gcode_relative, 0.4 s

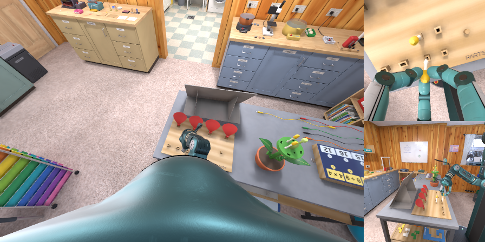R 374 -23 115, 11 3 -99, -89 -44 -11, 8, tips 0 -11 152, 12 7 152, -11 6 152. Base. Camera 99 2 819, 53 2 -85, 3 -100 0

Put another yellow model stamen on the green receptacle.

G91 G1 X0.1 Y0.0 Z8.9 A0.0 B0.0 C0.0 S0.0
